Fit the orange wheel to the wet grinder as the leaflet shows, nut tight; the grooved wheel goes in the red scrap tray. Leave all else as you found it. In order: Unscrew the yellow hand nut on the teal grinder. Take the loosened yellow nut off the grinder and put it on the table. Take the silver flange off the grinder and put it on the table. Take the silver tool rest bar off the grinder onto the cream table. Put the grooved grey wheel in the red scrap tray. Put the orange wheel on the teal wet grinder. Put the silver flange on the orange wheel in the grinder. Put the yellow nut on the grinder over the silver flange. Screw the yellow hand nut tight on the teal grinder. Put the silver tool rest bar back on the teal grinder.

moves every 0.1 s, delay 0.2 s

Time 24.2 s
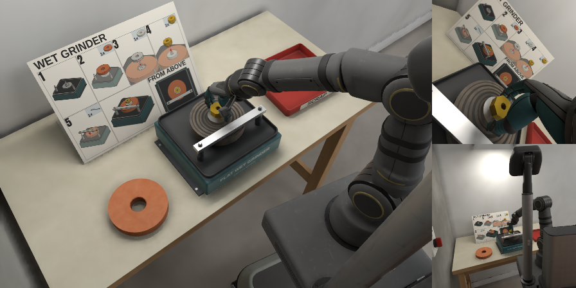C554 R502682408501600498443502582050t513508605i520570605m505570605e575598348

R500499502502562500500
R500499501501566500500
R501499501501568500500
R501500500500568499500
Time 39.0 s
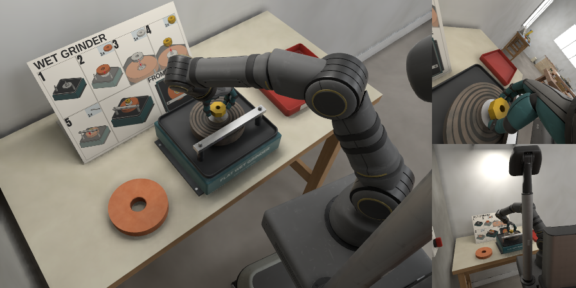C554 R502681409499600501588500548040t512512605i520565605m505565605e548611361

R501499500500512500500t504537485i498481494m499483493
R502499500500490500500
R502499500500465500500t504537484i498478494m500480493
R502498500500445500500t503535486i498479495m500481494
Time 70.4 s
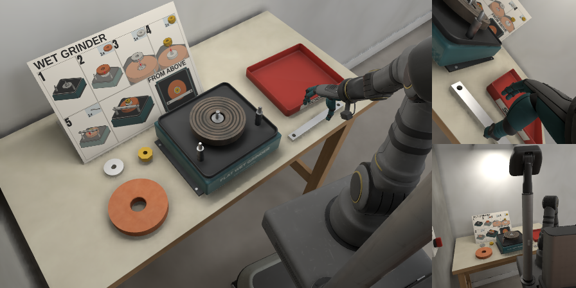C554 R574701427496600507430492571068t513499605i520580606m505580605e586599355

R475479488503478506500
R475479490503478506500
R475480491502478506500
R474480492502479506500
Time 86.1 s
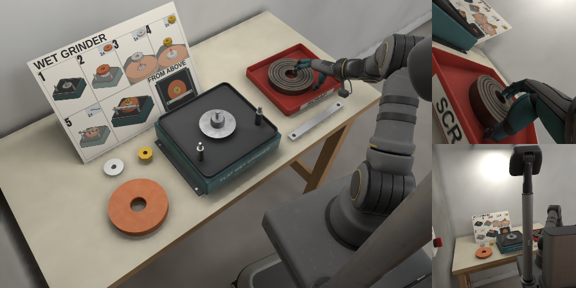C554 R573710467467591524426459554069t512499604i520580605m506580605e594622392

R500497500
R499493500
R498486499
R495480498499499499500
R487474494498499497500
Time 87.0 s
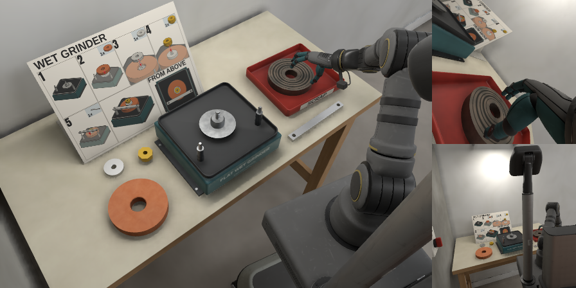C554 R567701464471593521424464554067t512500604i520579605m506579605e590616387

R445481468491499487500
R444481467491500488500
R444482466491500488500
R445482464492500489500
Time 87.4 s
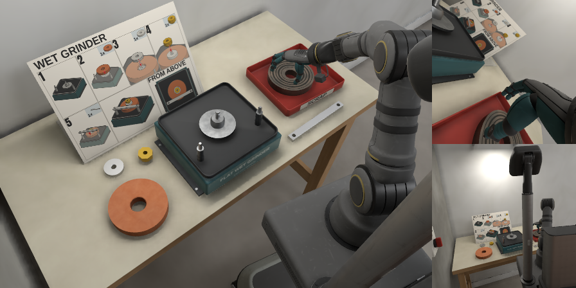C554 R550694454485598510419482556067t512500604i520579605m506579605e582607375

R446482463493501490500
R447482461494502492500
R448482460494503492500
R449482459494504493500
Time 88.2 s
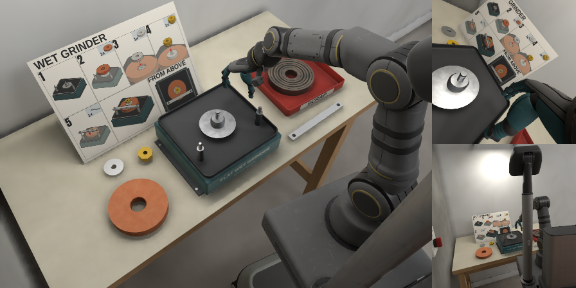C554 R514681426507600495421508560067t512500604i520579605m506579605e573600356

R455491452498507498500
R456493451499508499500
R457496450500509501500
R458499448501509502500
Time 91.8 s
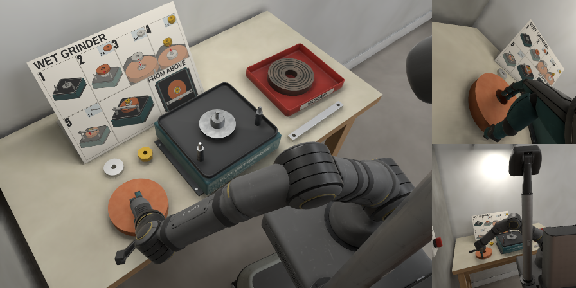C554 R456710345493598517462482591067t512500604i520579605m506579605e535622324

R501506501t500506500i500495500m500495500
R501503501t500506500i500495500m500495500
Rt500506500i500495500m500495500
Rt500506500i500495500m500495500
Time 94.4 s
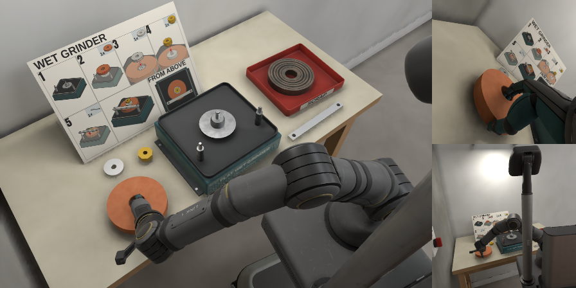C554 R456710345494599516462483591049t512509605i519570605m507571605e535622325

hold
hold
hold
R500496501502500501500
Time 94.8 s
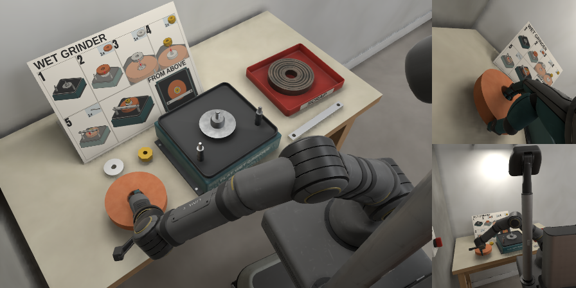C554 R456705345494599516462483591049t512509605i519570605m507571605e537619326

hold
hold
R501494505502499501500t505543485m498479494
R501490510502497501500
R502484519502495501500
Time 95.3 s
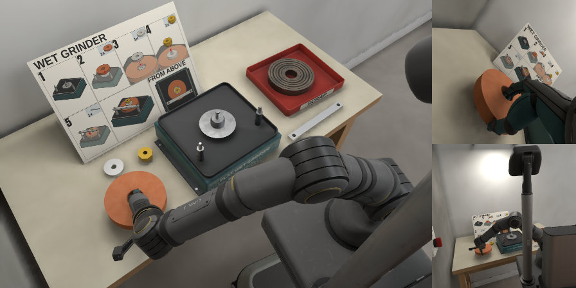C554 R456704345493598516462483591049t512509605i519570605m507571605e537620325

R503478526501493501500
R505472535501491501500
R508468541501490501500
R513465545501491501500
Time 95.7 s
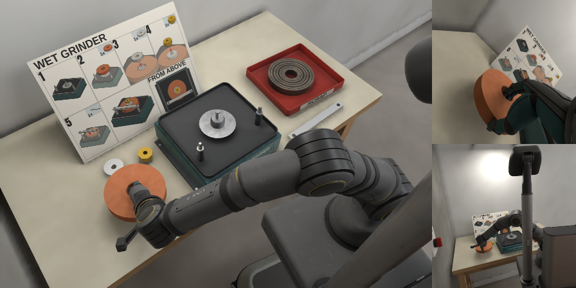C554 R456701350492598516457482589049t513509605i519570605m506571605e540616328

R518464544501492500500
R522464542501494500500
R526464540
R530466538
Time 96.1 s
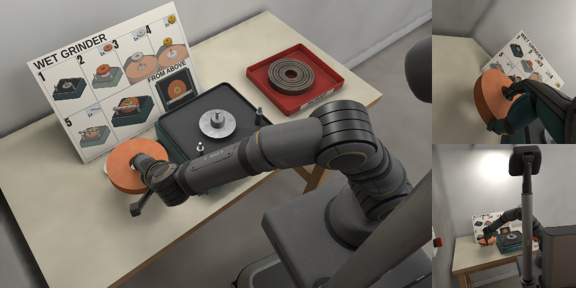C554 R460690365490598515447482583049t513509605i519570605m506571605e548608335

R534468536
R539473534502502501500
R542477532501504501500
R546484530501505501500
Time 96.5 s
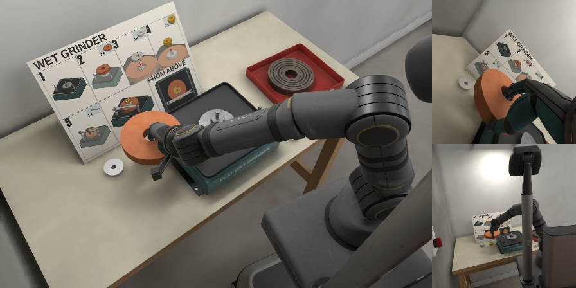C554 R469680378490598515445482581049t513509605i519570605m506571605e560602340

R548490529501507501500
R550496526501508500500
R550499524501509500500
R547501520501509500500
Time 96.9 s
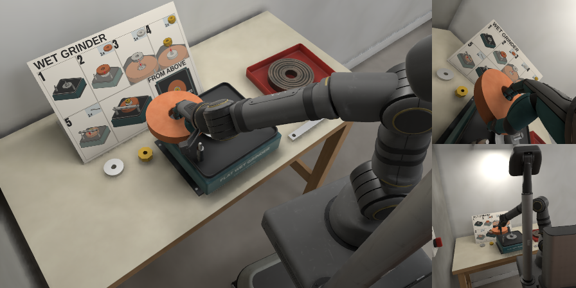C554 R485674389490598516449482584049t513509605i519570605m506571605e573598343

R541502517501508501500
R530502512501507501500
R521501508
R511499504502503500500
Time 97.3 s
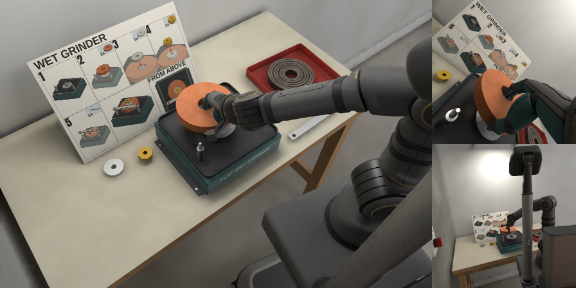C554 R501675397492598516458482589049t513509605i519570605m506570605e584597344

hold
hold
R501497500501500500500
hold
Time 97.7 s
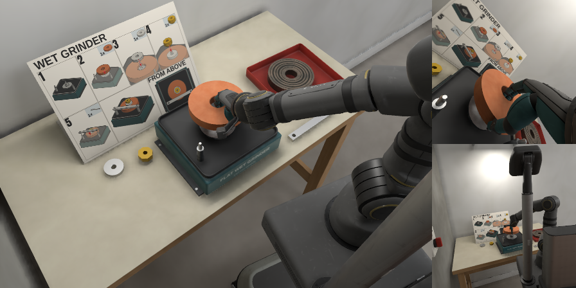C554 R506677399493598517462481591049t513509605i519570605m506570605e586597344

hold
R501497500
R501499499
R501502498
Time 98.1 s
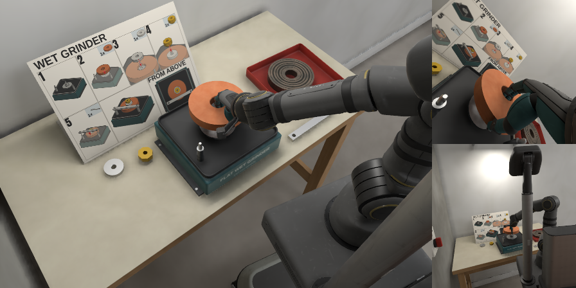C554 R506677399493598517462482591049t513509605i519570605m506570605e586597344

R501505498502500500500
R501508498
R501510499
R501511500
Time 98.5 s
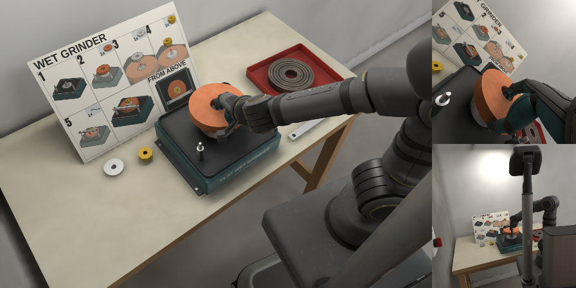C554 R506679398493598517462482591049t513509605i519570605m506570605e586597344

R501511500
R501511500
R501510500
R501510501
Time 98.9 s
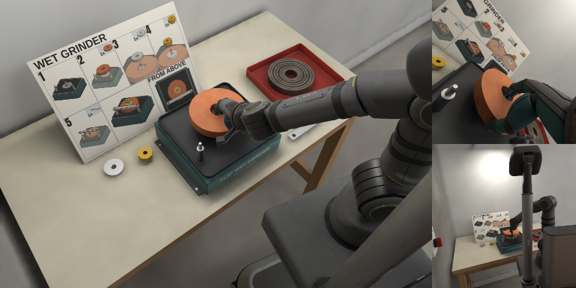C554 R506684398494598518462481591049t513509605i519570605m506570605e582597344

R501509501
R501508501
R499509502499499499500t502534492i500483498m498484496
R499505501499499499500t500512499i500494500m500495499
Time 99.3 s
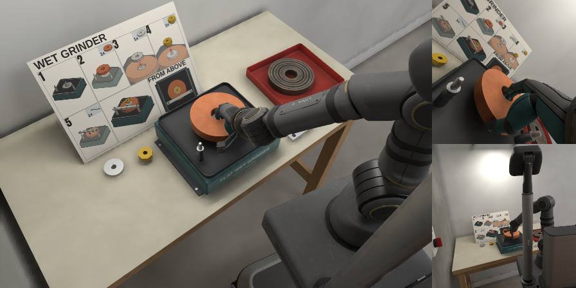C554 R507688398493598518462481591049t513509605i519570605m506570605e579597344

Rt499500500i500501500m501500500
R500501500t500499500i500501500m501501500
Rt500499500i500502500m501503500
Rt500499500i500502500m501504500
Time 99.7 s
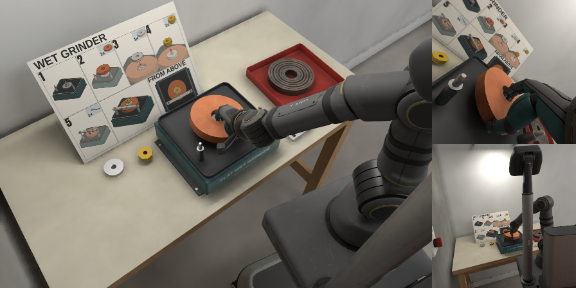C554 R507689398493598518462481591052t513507605i519572605m505570606e578597344

Rt500495499i500505500m501507500
R500501500m501509500
R500500499t499498500i501501500m501510500
R500500499t499501500i501498500m501510499
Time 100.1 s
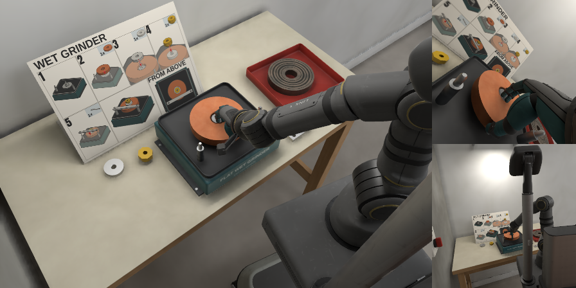C554 R507689398494598518462481591057t513504604i519575605m505572605e578597344

Rt499503500i501497500m502510499
Ri500498500m502508499
Rt500501500m502508499
hold
Rm503507500
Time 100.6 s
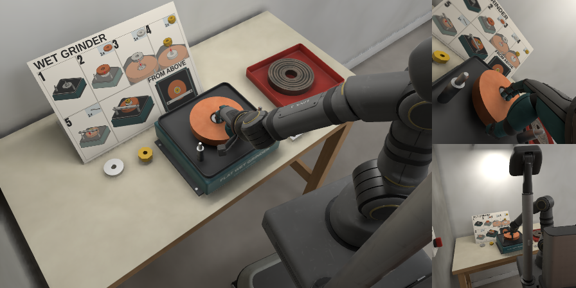C554 R507689397494598518462481591059t513505604i520574605m504578605e578597344

hold
R499499501
R499497501m503505499
R499494501
R498487500
R496480500499498500500t500497500i500504500m503509499
R491475499498496499500t500495500i500505500m504510499
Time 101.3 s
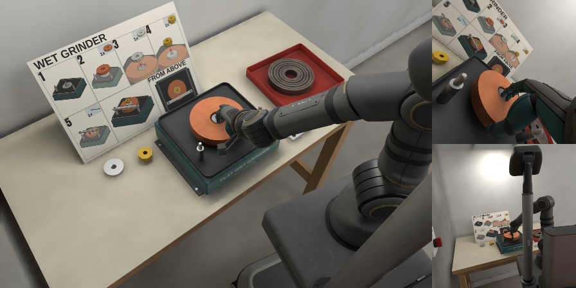C554 R507688397494598517462482591059t512505604i520574605m505579605e579597344

R484474499496493498500m503509499
R474477498494489497500t500498500
R466481497493486496500m498496501
R458487496492483495500m497491501
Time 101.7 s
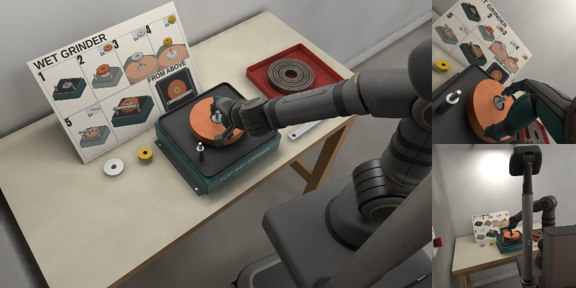C554 R503680396494599514458485589070t512500604i520578606m508588604e583597344

R452492495492481495500m498491501
R449498494492480495500
R447504494493479496500
R446511493494478496500
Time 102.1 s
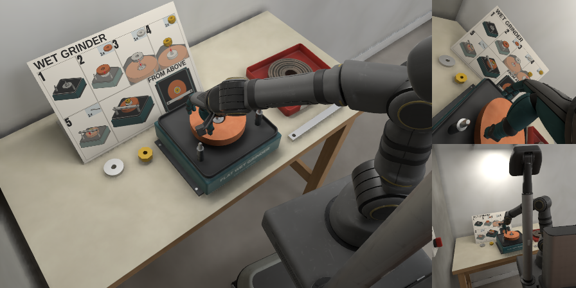C554 R489676394499600504440496580067t512500604i520579605m506580605e575598345

R446516493496477497500
R445522493497477498500
R445526493498477499500
R445529493498478500500
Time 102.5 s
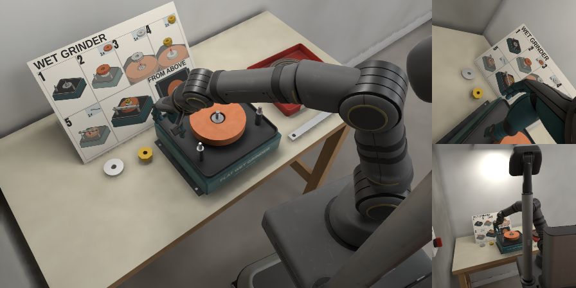C554 R470679391504600499422504562066t512500604i520579605m506579605e559602347

R445529492499478501500e459535521
R446529492500478502500
R448530492501478504500
R454531493501481504500
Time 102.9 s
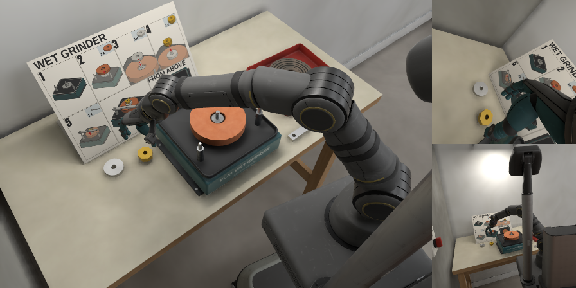C554 R450689389506600498408506539066t512500604i520579605m506579605e544612355

R462532495500484505500
R472531496500488504500
R482529498500492503500
R491523499
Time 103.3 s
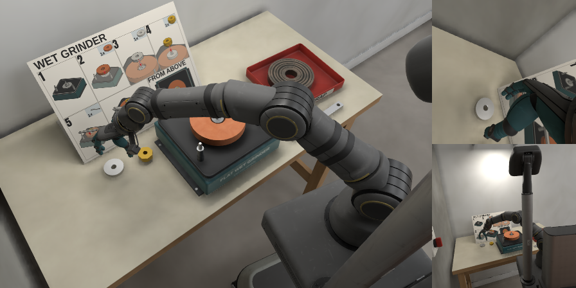C554 R434700386502600500402502518066t512500604i520579605m506579605e533627361

R497516500
R500509501
R501503501
hold
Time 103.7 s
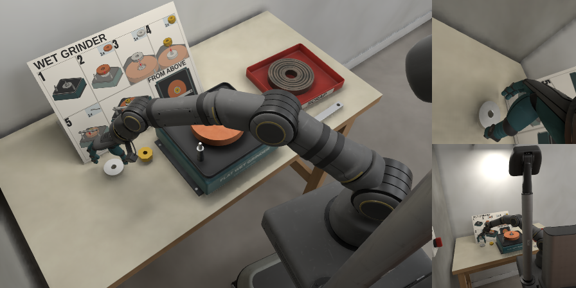C554 R431707385500600500401500513066t512500604i520579605m506579605e529635364

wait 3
R501500500
hold
hold
R501499500
hold
hold
R501501501
R501504501
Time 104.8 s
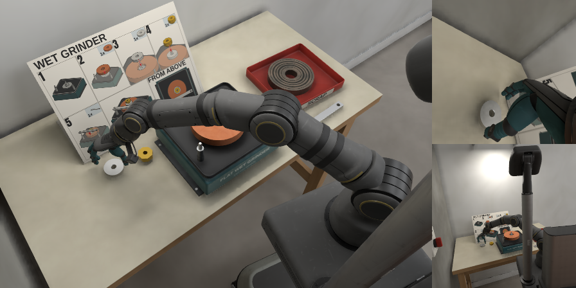C554 R431708385500600500401500513066t512500604i520579605m506579605e529636364

R501509501
R500513501
R500515501
R500514501
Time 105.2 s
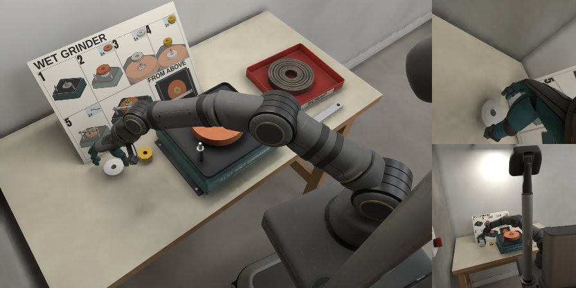C554 R431710385500600500401500513066t512500604i520579605m506579605e528636364

R501511501
R501507501t500504500i500498500m500497500
R501504501t500506500i500492500m500492500
Rt500506500i500489500m500489500
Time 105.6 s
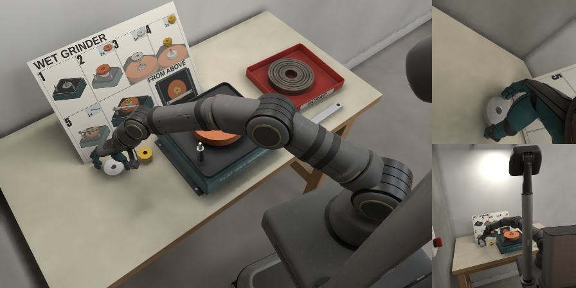C554 R431715386500600500401500513066t512500604i520578605m506579605e527639365

R501501500t500506500i500496500m500495500
Rt500506500i500496500m500496500
Rt500508500i500497500m500497499
Rt501520498i499490499m499490498
Rt503531493i499484497m499485496
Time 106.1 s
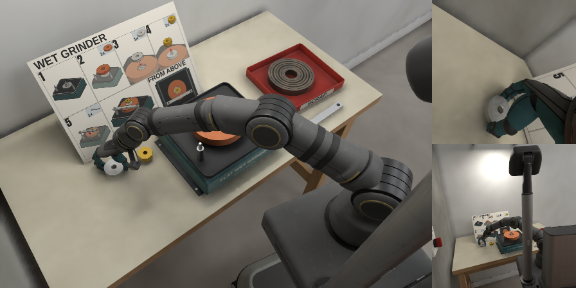C554 R431716386500600500401500513049t512508604i520570606m506570605e527640365

Rt502528494i499486498
Rt502525495m500487497
R500498501t501519497i499490499m500490498
R500495501t501513498i499492499m500492499
R501489500t500510499i499494500m500494500
R501481500t500508500i499496500m500495500
R501475500t500506500i499497500m500496500
